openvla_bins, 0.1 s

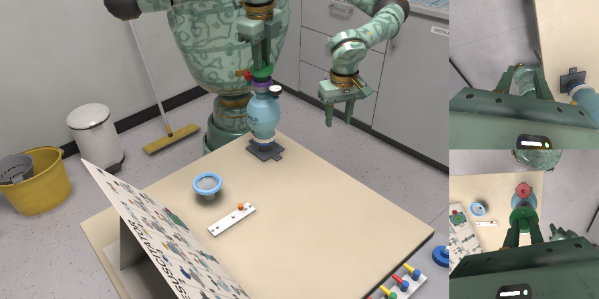R 93 -217 927, 10 77 63, 68 -52 52, 20. L 311 -80 1015, 9 77 63, -98 16 -7, 41. Base. Camera 712, -10 -77 -63

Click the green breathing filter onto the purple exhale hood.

127 126 126 128 128 128 0 128 128 128 128 128 128 96 128 128 128
